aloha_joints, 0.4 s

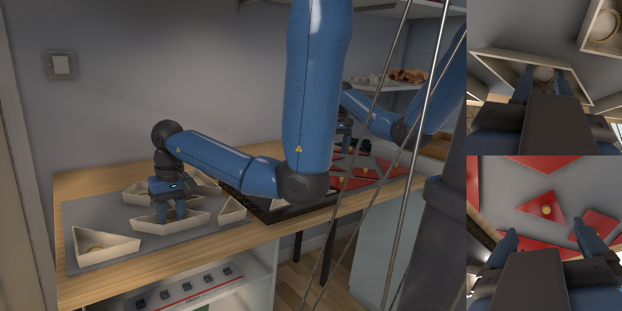R joints -2 18 91 0 -109 2, 540 -199 87, 0 0 -100, 0 -100 0, 94. L joints 46 -9 112 0 -103 -31, 288 429 24, 0 0 -100, 25 -97 0, 36. Torso joints 734. Base. Camera -385 472 438, 90 -27 -33, -28 -96 3
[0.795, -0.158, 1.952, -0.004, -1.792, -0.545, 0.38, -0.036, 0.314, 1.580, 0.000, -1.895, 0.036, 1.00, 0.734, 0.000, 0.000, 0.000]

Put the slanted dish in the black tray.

[0.792, -0.146, 2.034, -0.005, -1.885, -0.543, 0.26, -0.035, 0.314, 1.580, 0.000, -1.895, 0.035, 1.00, 0.734, 0.000, 0.000, 0.000]
